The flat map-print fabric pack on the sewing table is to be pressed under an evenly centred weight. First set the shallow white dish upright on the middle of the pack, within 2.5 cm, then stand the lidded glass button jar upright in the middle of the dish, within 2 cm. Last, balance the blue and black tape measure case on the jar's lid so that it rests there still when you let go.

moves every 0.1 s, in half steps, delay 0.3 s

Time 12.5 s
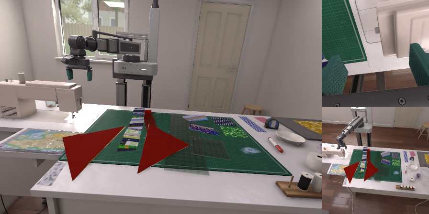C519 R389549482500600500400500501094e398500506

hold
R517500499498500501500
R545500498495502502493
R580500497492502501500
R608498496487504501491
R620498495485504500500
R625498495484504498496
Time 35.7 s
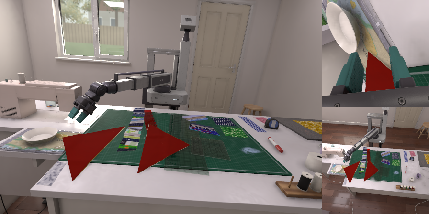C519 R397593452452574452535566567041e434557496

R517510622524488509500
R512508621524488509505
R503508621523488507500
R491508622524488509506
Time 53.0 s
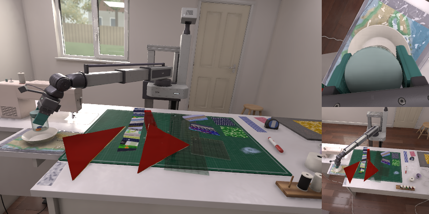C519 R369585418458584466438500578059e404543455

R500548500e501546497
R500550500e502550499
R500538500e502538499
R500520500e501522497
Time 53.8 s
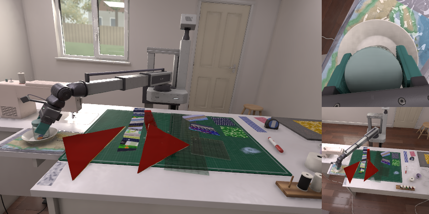C519 R369595418458584466438500578059e404554455

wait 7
R500500500500500500511
hold
hold
hold
hold
hold
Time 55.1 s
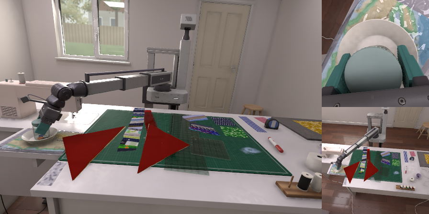C519 R369595418458584466438500578067e404554455

R510500509500500500510
R529500522
R554500542500500500506
R574500559
R591500567502498499500
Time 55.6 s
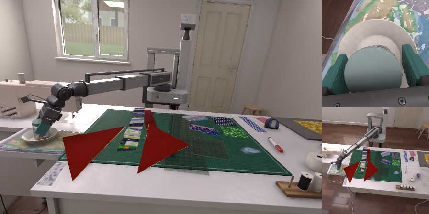C519 R371595419458584466438500578080e406554457

R605502565502494499500
R611502554502490499500
R618502544501484497500
R620502534501480497500
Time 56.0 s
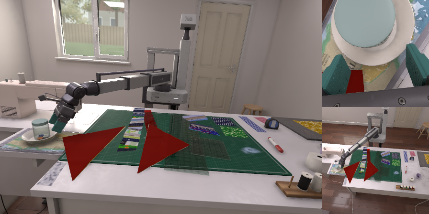C519 R386595430458584466437500578085e422554469

R623502531501478497500
R622502529502476499497
R622502529502476499497
R624502528502474499500
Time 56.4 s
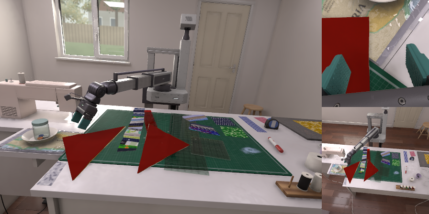C519 R409596438463585462429500570085e442554480

R626502527501474497500
R624502528501472497500
R624502528501472497500
R624502528502472499500
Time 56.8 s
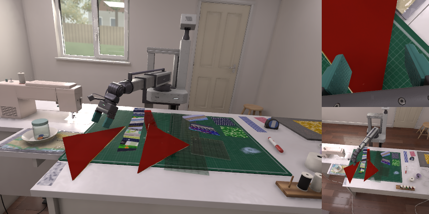C519 R434596444469585457418499558082e460554489

R623502526502472499500
R624502528502470499497
R624502528501470497500
R624502528501468497500
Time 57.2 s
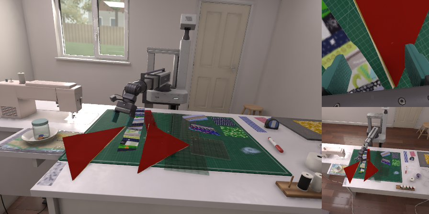C519 R458596450478586453409499542082e478554498

R626502527501468497500
R626502527502468499500
R626502527502466499500
R625500530502466499500
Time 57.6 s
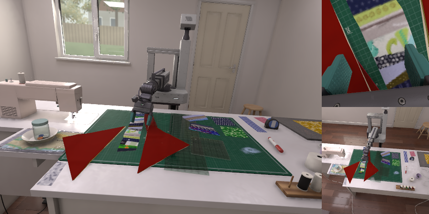C519 R483596455488586451402500522079e494554505

R625500530501466497500
R627500529499464498497
R627502529499464498500
R627502529500464500500
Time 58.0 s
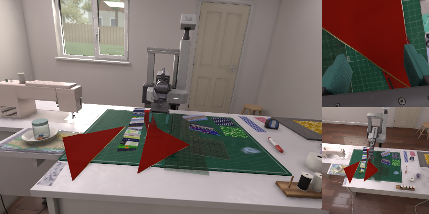C519 R507596461499587450400499500079e509554511

R627500529502464499500
R627500529501464497500
R627500531501464497500
R627498529499464498497
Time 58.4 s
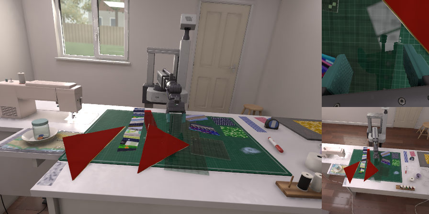C519 R532597467511587451403499477076e525554516

R627498529499462498500
R627498529499464498500
R625500530499464498500
R627498531501464497500
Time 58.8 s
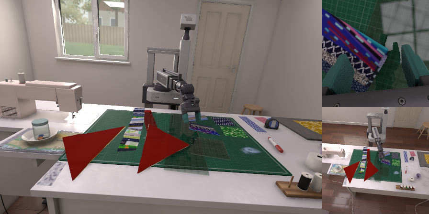C519 R557596473522586455411499454073e540554519

R627498531501466497500
R627498531499466498497
R626500532499466498500
R626498532499466498500
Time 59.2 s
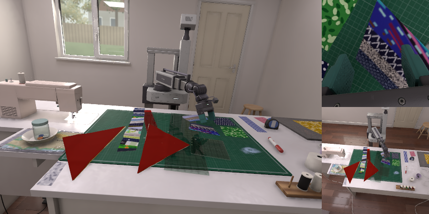C519 R581596479533586461424500435073e556554521

R625498530501468497500
R627498531501470497500
R625498530498470496500
R626498532498470496500
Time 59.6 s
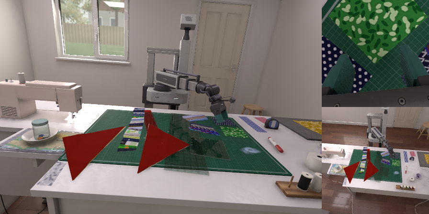C519 R605596486541586469441499420070e573554521

R626498532498470496497
R625498530501472497500
R625498530501472497500
R612498527501476497496
